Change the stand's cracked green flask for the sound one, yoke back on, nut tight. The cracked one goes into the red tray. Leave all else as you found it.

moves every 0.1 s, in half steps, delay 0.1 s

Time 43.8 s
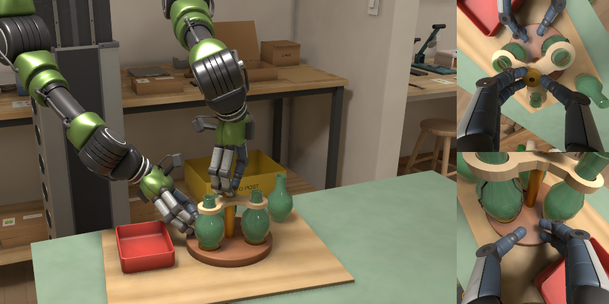C521 R482629488572561467478475406020t500481645i512518647m488518646e383545538 L500606484496599489537511592019t500519645i512483646m488482646e473520552

L496498504502360502500
L496498502502362502500
Rt500493503 L496498502502362502500
L496498502500362502500
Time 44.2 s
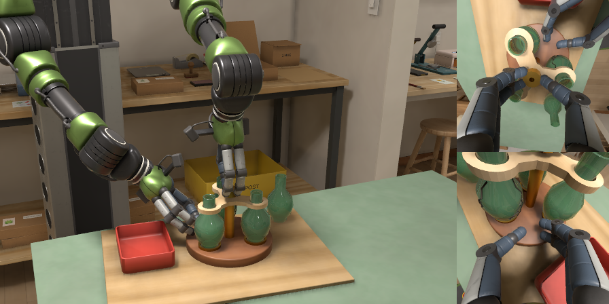C521 R482629488572561467478475406021t500481645i512518647m488518646e383545538 L499606484505599490461511591019t500519645i512483646m488482646e478515549

L498498500500362502500
L498498500500362502500
L498498500500360502500
Rt500492502 L498498500500360502500
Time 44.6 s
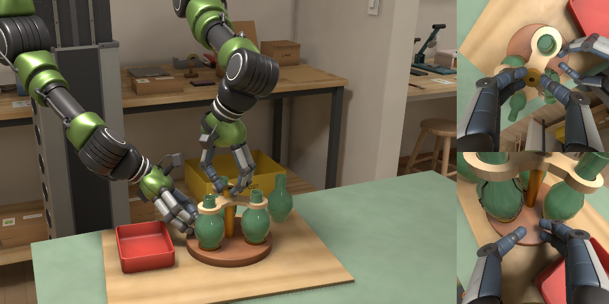C521 R482629488572561467478475406020t500481646i512518647m488518646e383545538 L499606484510599496408511537019t500519645i512483646m488482646e479522556

L500498500500360502500
L500498500500362500500
L500498500500362500500
L500498500498362500500
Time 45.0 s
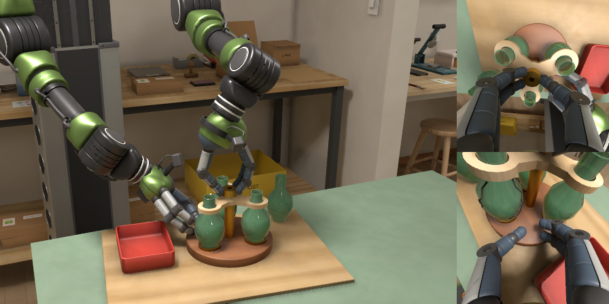C521 R482629488572561467478475406020t500481646i512518647m488518646e383545538 L499606484509599506413511452019t500519645i512483646m488482646e476532568

L502498500498360500500
L502498500498384500500
L500498500498426500500
Rt500493501
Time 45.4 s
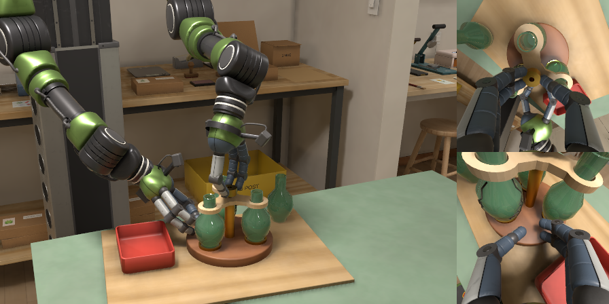C521 R482629488572561467478475406020t500481646i512518647m488518646e383545538 L500606484503599510461511408019t500519645i512483646m488482646e472536573

hold
hold
hold
Rt500492502
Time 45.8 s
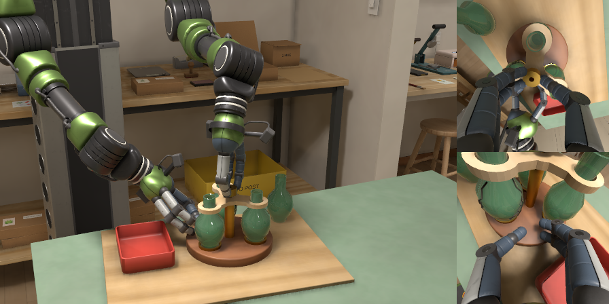C521 R482629488572561467478475406020t500481645i512518647m488518646e383545538 L500606483501600510476510403019t500518645i512483646m488482646e471537575

hold
hold
hold
Rt500493503 L500498500t500488496i500509497m500510496
L500494500t500490496i500508497
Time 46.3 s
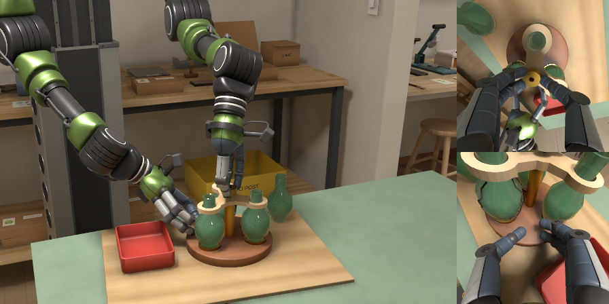C521 R482629488572561467478475406021t500481645i512518647m488518646e383545538 L499606483502599510475510404019t500518645i512483646m488482646e471537575

L500490500t500491497i500507498m500509497
L500486502m500508497
L500482502t500491497i500506498
L500478502t500492497m500507497
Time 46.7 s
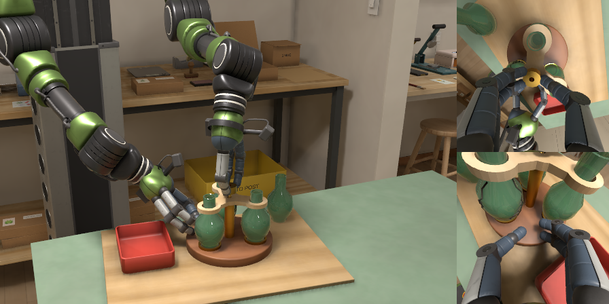C521 R482629488572561467478475406020t500481646i512518647m488518646e383545538 L499604483502599510475510404020t500519645i512483646m488482646e471537575

L500470500
L500468500t500492498m500507498
L500474500
Li500505498
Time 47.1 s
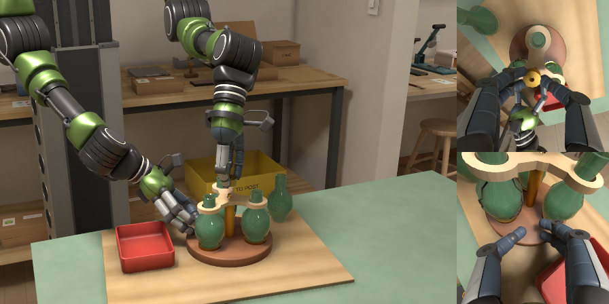C521 R482629488572561467478475406020t500481646i512518647m488518646e383545538 L499600483502599510475510404020t500519645i512483646m488482646e471537575

hold
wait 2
Rt500493502
hold
L502500500
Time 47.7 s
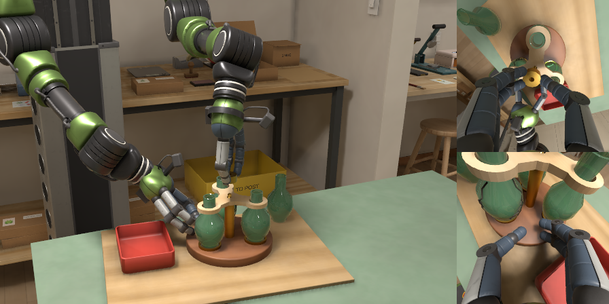C521 R482629488572561467478475406020t500481646i512518647m488518646e383545538 L499599483502599510475510404020t500519645i512482646m488481646e471537575

L502500498
hold
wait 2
R494500504 L499500530500510500500
R488486508 L498500558500522500500
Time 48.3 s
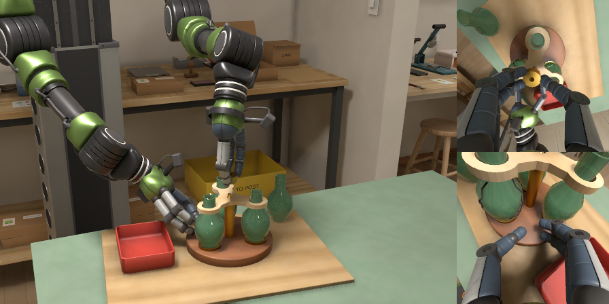C521 R482629488572561467478475406020t500481646i512518647m488518646e383545538 L500599483502599510475510404020t500519645i512482646m488481646e471537575

R469474517 L489500586500534500500
R447462524498504502500t500491500i500504500m500504500 L476498595500540500500
R419458513t500490498i500512500m500512500 L450498592500544500500
R396462496t500494498 L431500577500546500500
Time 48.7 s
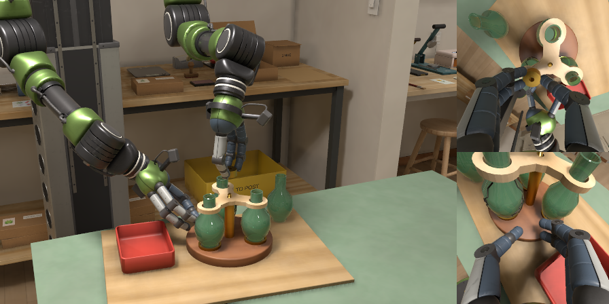C521 R478626490571562467478474406028t500474647i512519647m488519646e377547543 L499599494504599510461510409020t500519645i512482646m488481646e469542585

R383468473t500498499 L420514555500546500500
R379472461 L419534533502546500500
R384476457t500501500 L427556513502546500500
R392478458 L438574498502546500500
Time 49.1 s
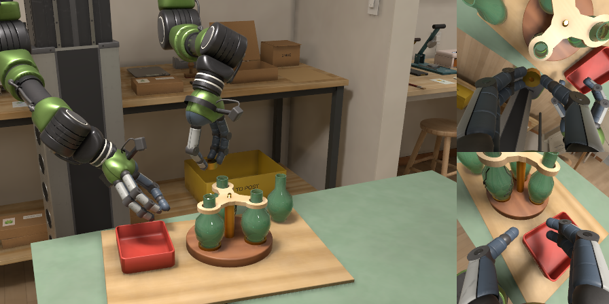C521 R460620487571561465477474406045t500468646i512530647m488530646e366548552 L487601504507599508438510422020t500519645i512482646m488481646e463545594

R407480466 L446588488500546500500
R427484475 L453596480500544500500
R453490486 L455600478498544500500
R476494493 L459596476498540500500
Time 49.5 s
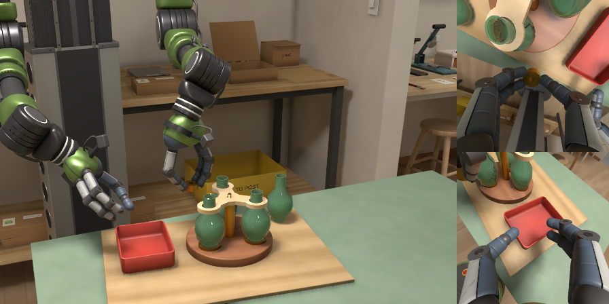C521 R445617481571561466477474406045t500469646i512530647m488530646e363549556 L478615503509599507420511441020t500519645i512482646m488481646e462545591

L467580481498534502500
L476562487500526502500
L484542493500516500500
L490528498
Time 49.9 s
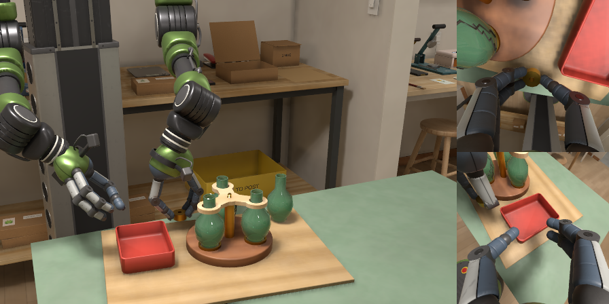C521 R442616480571561465477474406045t500469646i512530647m488530646e363549556 L472629499510599505410511458020t500519645i512482646m488481646e463542583

L496520500498504500500
L500516502t500494498i500504499m500505498
L500512502t500498500i500501500m500502500
L500506502500500500500t500501500i500499500m500499500
